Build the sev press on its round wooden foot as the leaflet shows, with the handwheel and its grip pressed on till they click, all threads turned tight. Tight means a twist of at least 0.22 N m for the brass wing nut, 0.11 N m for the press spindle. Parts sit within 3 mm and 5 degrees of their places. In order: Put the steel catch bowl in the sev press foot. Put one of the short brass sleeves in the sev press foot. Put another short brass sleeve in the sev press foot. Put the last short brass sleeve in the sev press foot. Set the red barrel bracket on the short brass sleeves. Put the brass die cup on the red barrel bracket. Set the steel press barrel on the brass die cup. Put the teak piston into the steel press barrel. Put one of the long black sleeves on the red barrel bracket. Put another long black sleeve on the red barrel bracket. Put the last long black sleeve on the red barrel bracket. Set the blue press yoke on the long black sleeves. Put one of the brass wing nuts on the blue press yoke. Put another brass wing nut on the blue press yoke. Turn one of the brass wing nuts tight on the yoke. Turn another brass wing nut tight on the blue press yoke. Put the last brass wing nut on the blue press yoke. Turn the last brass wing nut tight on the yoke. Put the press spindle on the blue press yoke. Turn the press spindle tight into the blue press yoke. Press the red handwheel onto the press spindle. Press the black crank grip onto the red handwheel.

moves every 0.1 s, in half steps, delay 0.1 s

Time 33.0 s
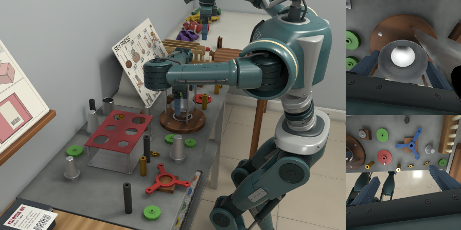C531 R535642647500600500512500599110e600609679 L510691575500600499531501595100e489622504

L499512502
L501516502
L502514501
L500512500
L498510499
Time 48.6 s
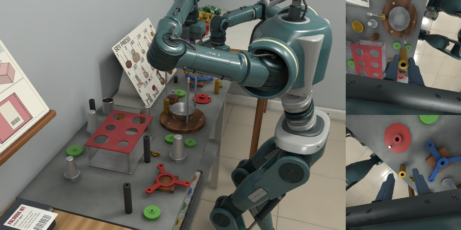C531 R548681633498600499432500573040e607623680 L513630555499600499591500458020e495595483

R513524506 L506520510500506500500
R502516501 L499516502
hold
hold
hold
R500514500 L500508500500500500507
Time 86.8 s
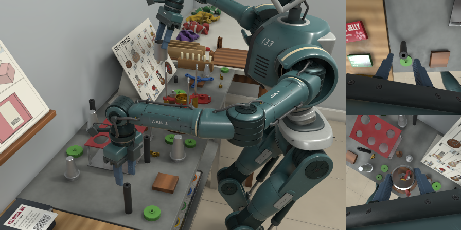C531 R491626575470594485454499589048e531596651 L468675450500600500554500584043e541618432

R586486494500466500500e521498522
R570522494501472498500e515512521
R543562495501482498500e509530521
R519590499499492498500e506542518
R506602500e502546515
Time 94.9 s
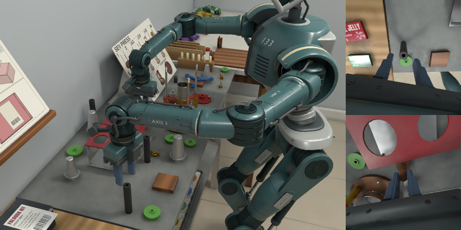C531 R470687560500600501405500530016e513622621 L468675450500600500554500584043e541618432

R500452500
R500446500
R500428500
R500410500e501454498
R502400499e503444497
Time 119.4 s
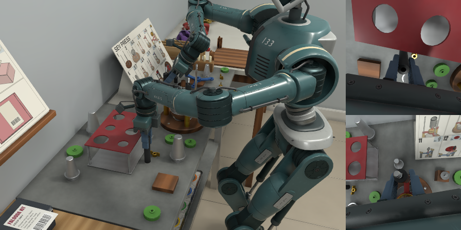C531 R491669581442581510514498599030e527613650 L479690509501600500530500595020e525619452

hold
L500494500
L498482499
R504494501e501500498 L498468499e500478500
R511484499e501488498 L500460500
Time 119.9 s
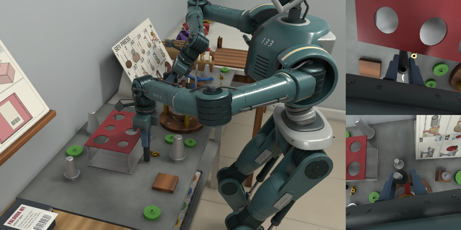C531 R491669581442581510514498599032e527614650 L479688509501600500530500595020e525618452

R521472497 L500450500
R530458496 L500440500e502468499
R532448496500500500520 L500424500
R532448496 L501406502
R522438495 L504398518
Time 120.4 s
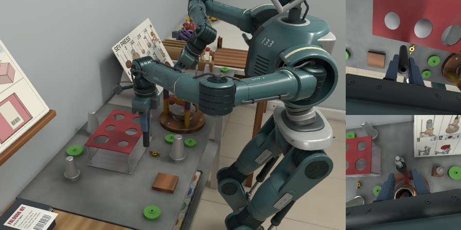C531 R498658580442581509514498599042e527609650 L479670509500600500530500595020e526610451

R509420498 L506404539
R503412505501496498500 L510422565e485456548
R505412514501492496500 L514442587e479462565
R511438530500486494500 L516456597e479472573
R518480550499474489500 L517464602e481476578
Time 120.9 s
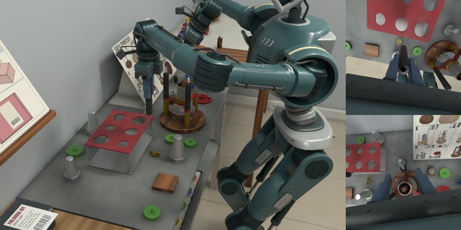C531 R501636581444582507509498600052e531598652 L482648525501600500530500595020e523599461

R525518569500464484500 L518466604
R531544579503460482500 L520464605
R532558581503458480500 L527464600
R532560583505458481500 L539464593
R534558583507458481500 L554464587e509472567
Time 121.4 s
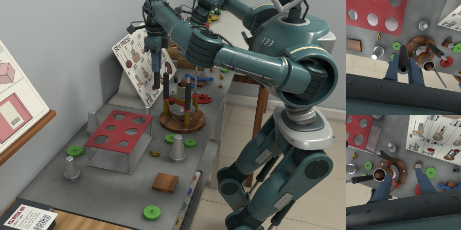C531 R509645601459591489474500597052e556609673 L488638553501600499530500595020e520593484

R533558585509456482500 L566464578
R533558585510456484500 L574464571
R533558585510456484500 L580464567
R533558587512456485500 L581464563
R532556589514458485500 L581466563e524472550
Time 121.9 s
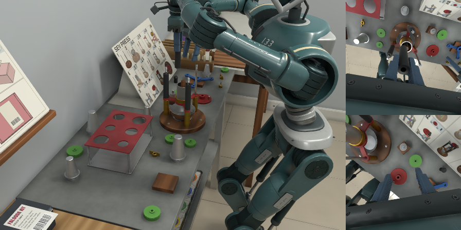C531 R518661625481597483437501578052e585617681 L508628574500600499530501595020e523586500

R532556589516458486500e546508498 L573472559e526474550
R532556589518456488500 L559486549e522484543
R529558586517456490500 L539504531501502498500
R529562586517458490500 L519518515
R524566573514466493500 L507520506
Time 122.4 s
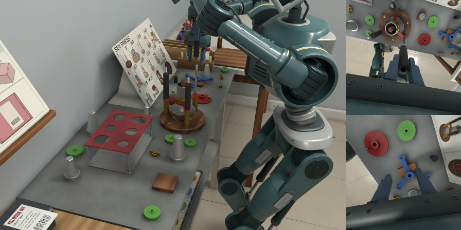C531 R527677649497600493411501546052e598618680 L524625586500600499531501595020e529581512

R516572550511476497500 L502512501
R509566527507486498500
R503546511
R499526502
hold
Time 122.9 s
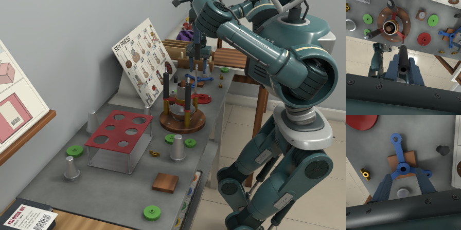C531 R531694659501600500405501532052e600616680 L524627586501600500531500595020e528582512

hold
hold
hold
R500508500 L500508500
R500518500 L498518499
R500526500 L498522499
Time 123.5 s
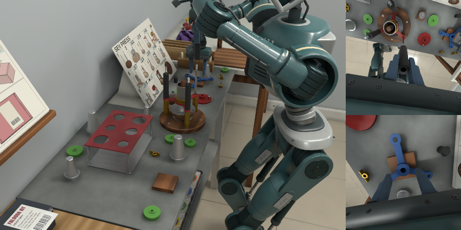C531 R530695659501600500405501532052e599616680 L524628586501600500531500595020e528582512

R500528500 L500522500
R500522500 L502520501
R500516500 L500518500
L500522500500496500500
R500502500502500501474 L500526500500490500500
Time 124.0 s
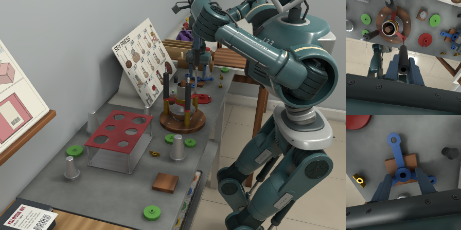C531 R530701659501600500405501532052e596617680 L524633586501600499531500595020e526585512

L500522500500470500500
L500516500500454500500
L500516500500470500500e502494501
L500518500500498500500
L500526500500528500500
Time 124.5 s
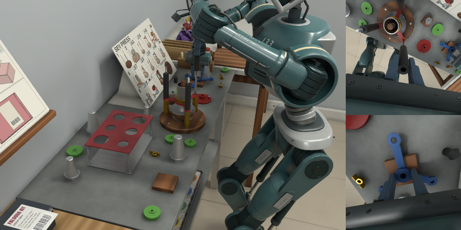C531 R530702659501600501405501532033e596616680 L524639586501600499507501600020e526586511

L500536500500546500500
R500500500500500500490 L500550500500534500500
L500562500
L500568500
L500568500e493526502
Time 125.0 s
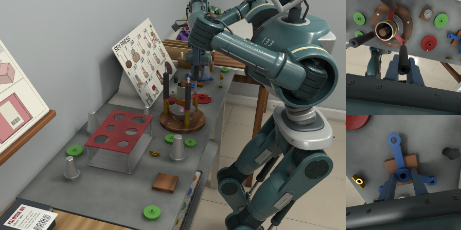C531 R530702659501600501405501532033e596616680 L524651586501600499531500595020e523593511

L500558500
L500542500
L498526499
L498516499
hold
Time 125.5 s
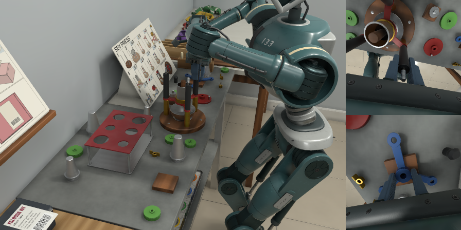C531 R530702659501600501405501532033e596617680 L524665586501600499531500595020e522599512

hold
hold
L500500500500500500512
hold
hold
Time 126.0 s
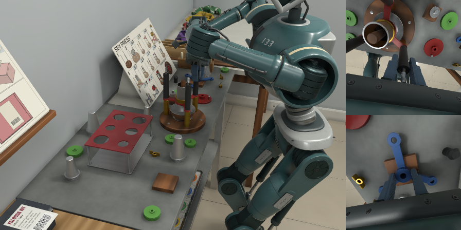C531 R530702659501600501405501532033e596617680 L524666586501600500531500595029e521599512

L500500500
R500494500
R500482500
R498468499 L500494500
R498458499 L500482500
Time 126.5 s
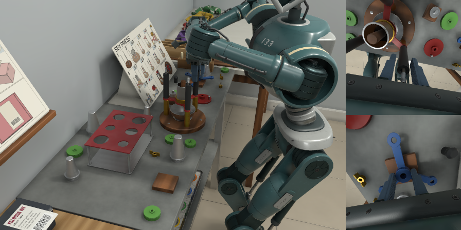C531 R530699659501600501405501532033e597617680 L524666586501600499531500595032e521599512

R499450498 L500464500
R499444496e516504500 L500448500
R487442480500496500500e498508499 L500434500
R469448454500490500500 L500426500
R455452436500486500500 L488434491
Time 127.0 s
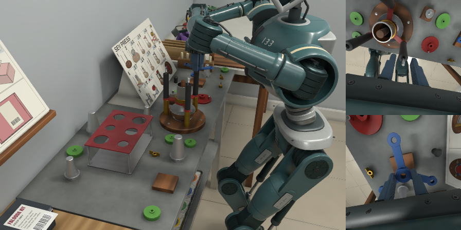C531 R528685656501600500405501530033e600617680 L524652586501600500531500595032e523594512

R448452424500484500500 L473452476
R444450421500484500500 L454474461
R442450421500484500500 L436498444e488500451
R445450419498484499500 L424514434e486508443
R450448416498484499500 L423518432e486514445
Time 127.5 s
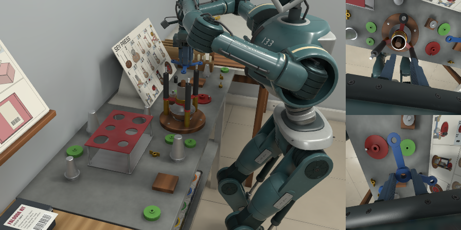C531 R513671635501600501401501515033e576617680 L512644576501600499531500595032e522590504

R458448415499484502500 L426516429
R470448409499484502500 L432516422
R488448406500484500500e420474460 L444516415
R500448405500484500500e428468458 L459516406
R511448406500484500500 L474516402
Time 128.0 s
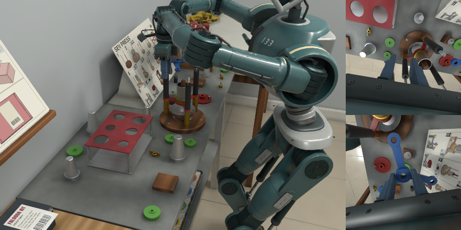C531 R505656610501600501400501500033e551612671 L494649555501600500531500595032e519595486

R515448405500482500500 L487514399e513508410
R515450405500482500500 L492512398e522500411
R515450405500484500500 L494514397
R514460415498486499500 L495514401
R512474431498488499500 L495512410
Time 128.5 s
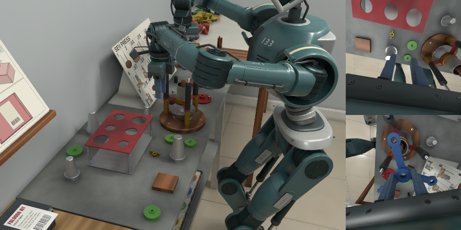C531 R509642583500600502401500484033e533603655 L490653527501600500531500595032e523597462

R506496454 L496508429
R504514478500496500500 L498506454
R502520494 L498504475
hold
L501500498499500502500
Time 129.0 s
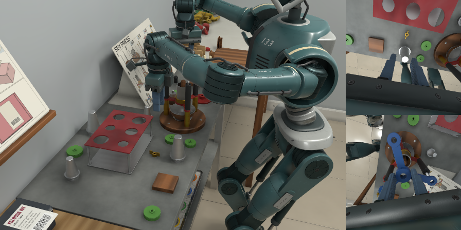C531 R510644575500600502402501479033e526602647 L490655512501600500531500595032e529600449

hold
L500500500500500500500
R499504502
R499512502
R499516502
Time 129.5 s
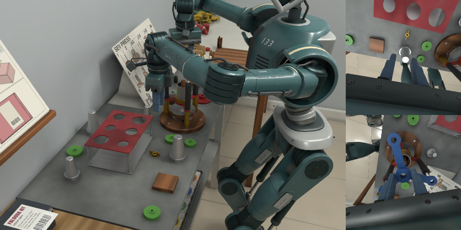C531 R510644575500600502402500479033e526602647 L490655512500600500531500595032e529600448

R500516500
R500516500
R500518500e501502502
R500522500
R500524500
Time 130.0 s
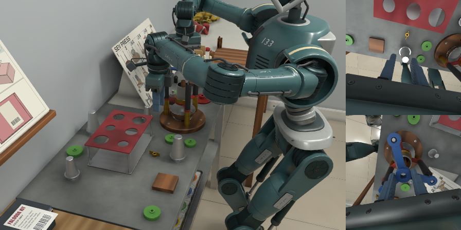C531 R510650575500600502402501479033e526604647 L490655512500600500531500595032e529600448

R500524500
R500516500
R500512500
L499500502
hold
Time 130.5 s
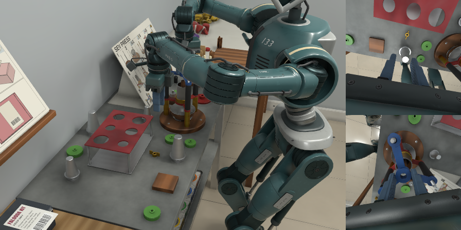C531 R510653575501600502402501479033e526606648 L490655512500600500531500595032e529600448

hold
hold
R500506500497500503500
R500504500495500505500
R500502500492502506500
R500500500492502506500
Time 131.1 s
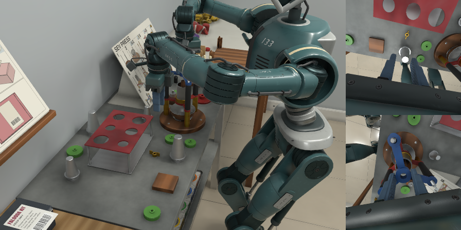C531 R510653575500600499402499479033e526606648 L490655512500600500531500595032e529600449

R500502500495500503500
R500504500
R500504500
hold
hold
R500502500500500500511 L500494500
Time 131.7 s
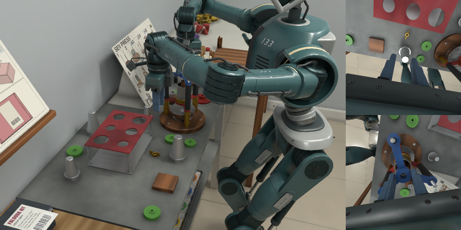C531 R510654575497600496402497479033e528607651 L490655512500600500531500595032e529600449

L500486500
L500474500
R502498501 L500468500e503478505
R502488501 L500472500
R499474502 L500482500
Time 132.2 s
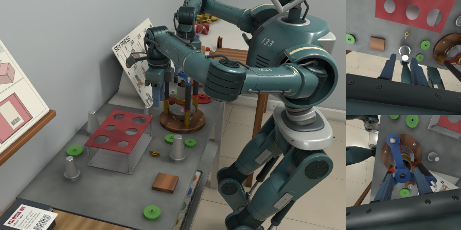C531 R510654575497600496402497479044e528607651 L490650512500600500531500595032e530597449

R499452502
R501436504 L500498500
R501448519
R500474539
R497506565502500499500e541508548
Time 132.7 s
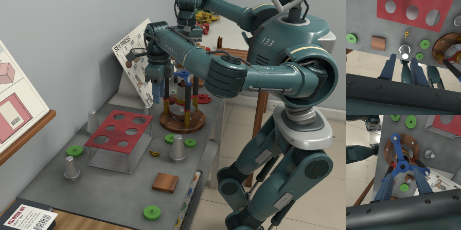C531 R510642577497600496402496479044e529603651 L490647512500600500531500595032e530596449

R498530584
R500542593502500499500
R500544595
R499544597502500499500
R499544597
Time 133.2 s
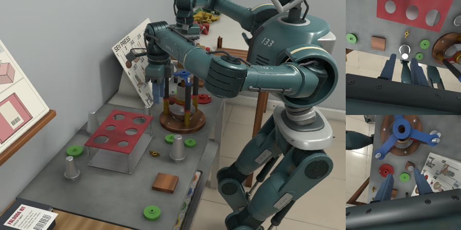C531 R510649599499600497402498479044e545609667 L490647512500600500531500595032e530596449

R500544595504500499500
R500544595
R498542595502500499500
R498542595502500499500
R499538589
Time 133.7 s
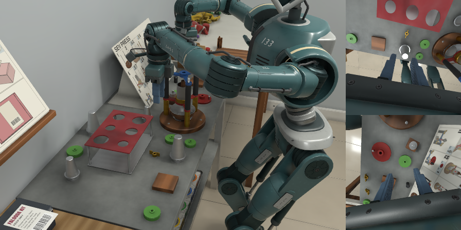C531 R510662626500600498402500479044e566616677 L490647512500600500531500595032e530596449

R500534579502500499500
R500526556
R500516533
R498506514
hold
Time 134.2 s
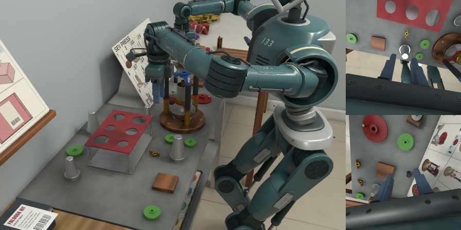C531 R510670644501600499402501479044e576617680 L490647512500600500531500595032e530596449

hold
hold
B498498500
B494493500
B487486501
L501498502 B481479501
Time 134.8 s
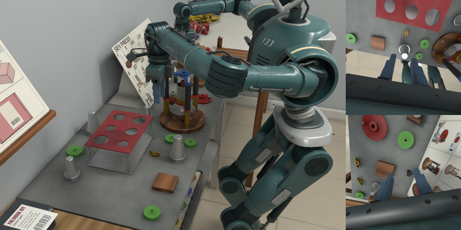C531 R510670646501600500402501479044e578617681 L490648513500600500531500595032e531596450

B475474502
B472470502
B470468502
B470468502
B473470502
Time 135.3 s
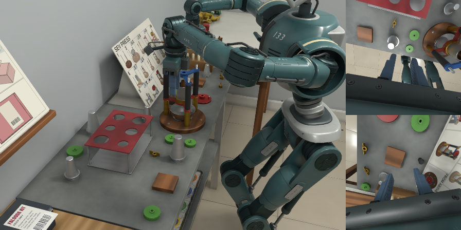C531 R523670661501600500402501478044e590617696 L504647528500600500530500595032e545596465

B476473502
B480478501
R500500500 B486485501
R501500498502500501500 B493493501
R499500498
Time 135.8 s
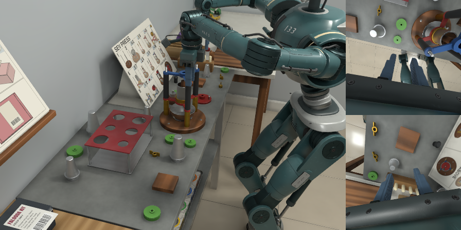C531 R534670675501600499403501478044e601617710 L516647542500600499530501596032e557596479

hold
hold
hold
hold
hold
